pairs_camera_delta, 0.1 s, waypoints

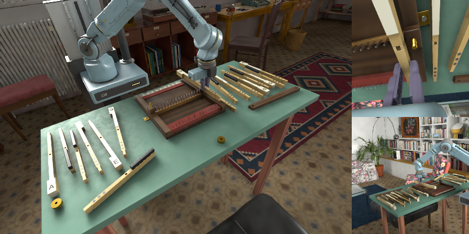R 127 -132 774, 7 77 63, 85 -37 37, 11. Base. Camera 479, -8 -77 -63

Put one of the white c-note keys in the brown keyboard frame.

position x=+1 y=+6 z=+1 rotation rx=+0.0 ry=-0.5 rz=-0.4 grip=-11
